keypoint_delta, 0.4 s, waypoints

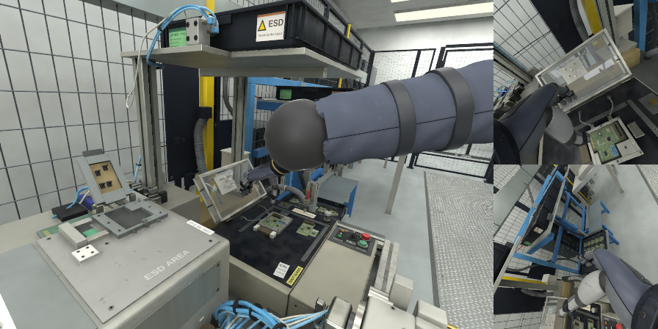R 540 38 693, -88 17 44, 47 36 80, 96, tips 15 -12 123, 21 106 124, 4 106 125, -13 107 122, -28 104 102. L 63 322 696, 0 99 15, 82 9 -56, 78, tips 15 -2 124, 21 -95 125, 4 -96 125, -13 -96 122, -28 -97 106. Camera 1179, 2 30 95, 100 -5 0

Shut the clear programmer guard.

R500500500500500500500500500 L463437519430507519464478497t500494500i500508500m500509500r500508500l500509503
